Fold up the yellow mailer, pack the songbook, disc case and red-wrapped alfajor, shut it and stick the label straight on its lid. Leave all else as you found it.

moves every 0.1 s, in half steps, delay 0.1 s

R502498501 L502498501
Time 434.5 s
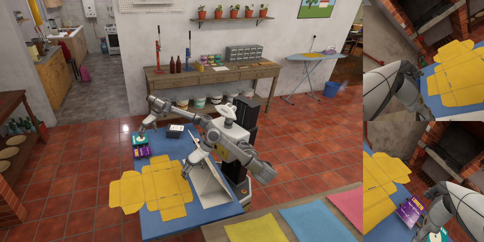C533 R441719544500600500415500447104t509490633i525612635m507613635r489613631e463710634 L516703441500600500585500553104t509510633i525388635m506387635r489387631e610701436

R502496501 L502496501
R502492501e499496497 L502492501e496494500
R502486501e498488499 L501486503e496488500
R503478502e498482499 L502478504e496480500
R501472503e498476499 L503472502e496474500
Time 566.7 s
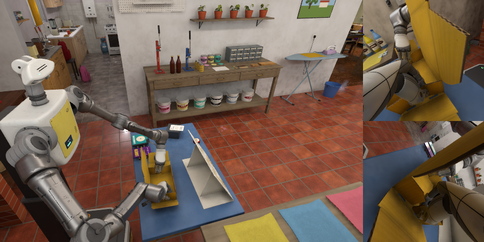C533 R480753436543590510477500597000t517542634i525557636m506556636r488554631e422679338 L458749485481598495480501598003t518456632i520436632m505439636r488462618e387698551

Rt494515494 L494512503507498481500
Rt494515495 L492508503504498484500
Rt494515495 L490502501503498490500
Rt494515495 L488496498503500494500m500509496r500500501
Rt494515494 L486492498r500499500
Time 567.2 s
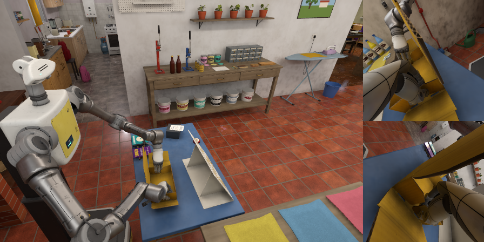C533 R481753436542590510477500597000t517542634i525557636m506556636r488554631e422679338 L458750485496600499479500598002t518455632i520436632m505438636r489459621e381700553

Rt494515494 L484492500
Rt494515495i498488496m500498499 L484490502500498502500
Rt494515495 L485492504499498504500
Rt494515495 L490496503
Rt494516494i497489495 L494498501
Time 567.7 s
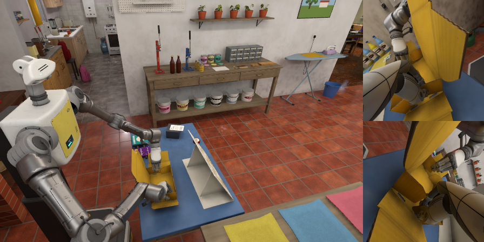C533 R480753436542590510477500597000t517541634i526556636m506556635r488554631e422679338 L455747486496600499479500598001t518455632i520436632m504439635r489458621e379699555

Rt494516494m500499499r500498499
Rt494516494i497490496
Rt494516494 Lr500501498
Rt494515494 Lr500502497
Rt494515494i497489495 Lr500502497
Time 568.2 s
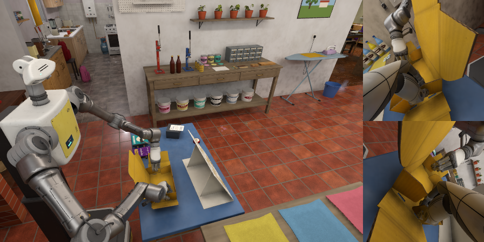C533 R480753436542590510477500597000t517542634i526556636m506556635r488553631e422679338 L454747486495600499479500598001t518455632i520436632m504439635r489459619e379699555

Rt494515494 Lr500502497
Rt494515495 Lr500502497
Rt494515495 Lr500502497
Rt494515495 Lr500502497
Rt494516495
Rt494516494
Rt494516494
Rt494515494
Rt494515495
Rt494515495
Rt494515495 L498502500
Rt494516494 L502506498500500498500
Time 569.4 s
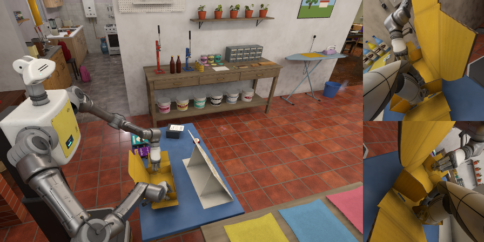C533 R480753436542590510477500597000t517541634i525556636m506556635r488553631e422679338 L454747486495600499479500598001t518455632i520436632m504439635r489463613e379699555

Rt494516494 L509510495500502498500
Rt494515494 L511512495
Rt494515494m501499500 L512514498
Rt494515494 L512516500
Rt494515494 L510514499500498502500
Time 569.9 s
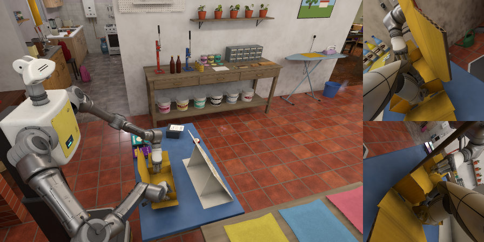C533 R480753436542590510477500597000t517541634i525556636m507556635r488553631e422679338 L457750485496600499480500598001t518454632i520436632m504438636r489463613e382699553

Rt494515495 L508512501499498510500
Rt494516495m499500500 L506508501498500516500
Rt494516495 L508508503498500518500m500507497r500499499
Rt494516494 L508510503495498520500r500498500
Rt494515494m500499499 L505510505497498520500r500498502
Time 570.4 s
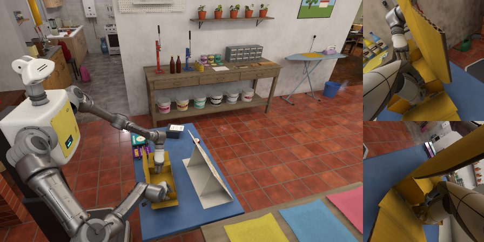C533 R480753436542590510477500597000t517542634i525557636m506556636r488553631e422679338 L458750485484599496481500598002t518455632i520436632m504437636r489466608e387698551

Rt494515494 L505510505498498516500r500498503
Rt494515494i497488495 L503512505
Rt494515495 Lm501506498
Rt494515494m500499500
Rt494515494
R500500502t494515494
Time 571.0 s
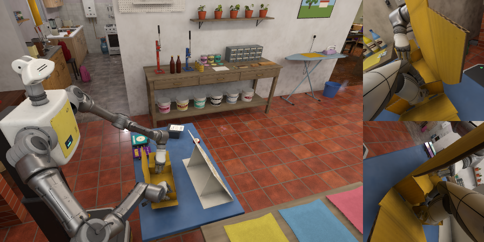C533 R480753436542590510477500597000t517542634i525557636m506556635r488553631e422679338 L458750485480598495481501598002t518455632i520436632m505437636r489467607e389697551

Rt494515494
Rt494515494
R500500500t494515495
Rt495514495i498489496
Rt497506498i499495498r500499500
Rt500500499i499500500m500501500r500501500
Rt500499500i500501500
Rm500501500r500501500
Rt500499500i500501500m500502500r500501500
Rt500499500i500502500m500503500r500503500
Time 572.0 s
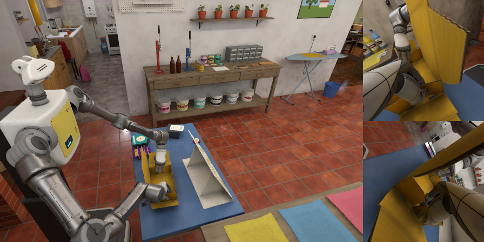C533 R480753436542590510477500597003t517539634i525559636m506557635r488554631e422679338 L458750485480598495481501598002t518455632i520436632m505437636r489467607e389697551

Rt499495500i500507499m500507500r500507500
Rt499491500i500511499m500511500r500509500
Rt498489500i500512500m500512500r500514500
Rt498488500i500511500m500512500
Rt499493500i500507500r500512501
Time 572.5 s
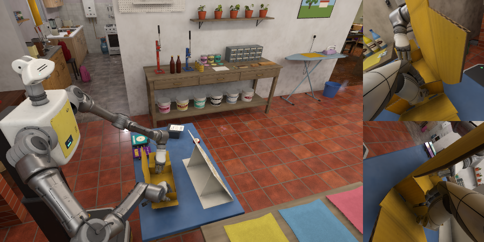C533 R480753436542590510477500597029t515527634i525572635m506572635r488569631e422679338 L458750485480598495481501598002t518455632i520436632m505437636r489467607e389697551

hold
hold
hold
hold
Rt500499501
R490478499
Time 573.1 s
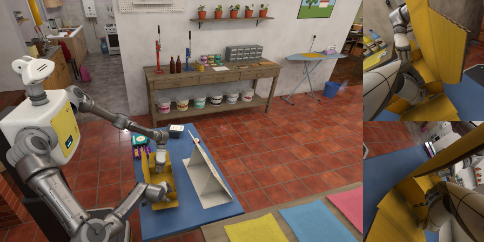C533 R480753436542590510477500597036t514524634i525576635m506576635r488577632e422679338 L458750485480598495481501598002t518455632i520436632m505437636r489467607e389697551

R477450495
R475434488499500506500t500501500
R484436484498502516500t500502500
R501444480494504525500
R511452477493504535500
